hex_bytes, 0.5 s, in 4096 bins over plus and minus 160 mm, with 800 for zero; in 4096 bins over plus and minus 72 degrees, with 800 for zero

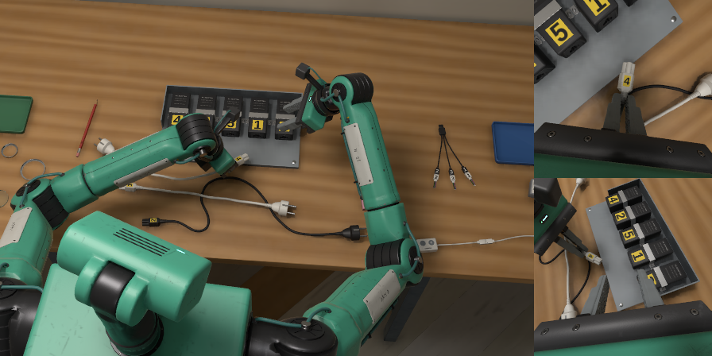R 55 1382 938, -63 76 18, 27 -1 96, 42. L -84 1480 867, 27 94 19, 60 -1 -80, 8. Camera 1539, 1 87 49, 100 -1 0

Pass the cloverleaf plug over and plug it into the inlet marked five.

7FA8048038008028049D581E76D8AD91682F565FFE
